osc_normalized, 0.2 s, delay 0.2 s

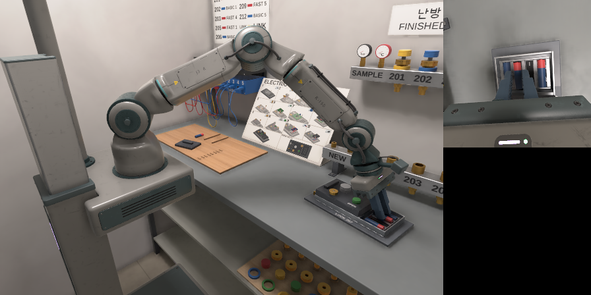R 485 -543 40, 13 -37 -92, -98 10 -18, 17. Base. Camera -220 -750 511, 57 72 -40, 77 -64 -5

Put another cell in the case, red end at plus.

[0.006, -0.009, 0.020, 0.232, 0.068, -0.022, 0.70, 0.000, 0.000, 0.000]
